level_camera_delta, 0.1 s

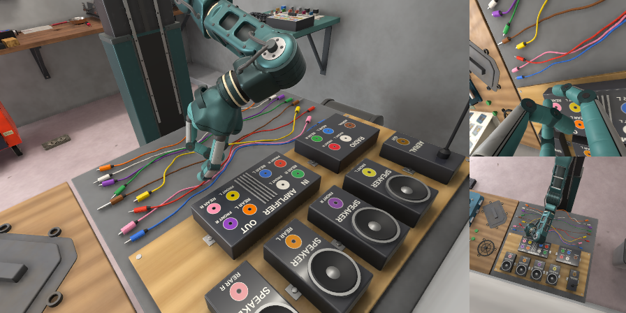R -93 332 398, -38 91 -14, 92 36 -18, 27, tips 0 30 106, 16 9 152, -16 9 152. Base. Camera 436, -5 61 79, 100 8 0

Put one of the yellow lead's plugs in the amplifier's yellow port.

R469498521503478515499t500500501i500501500m500500500 B500500500
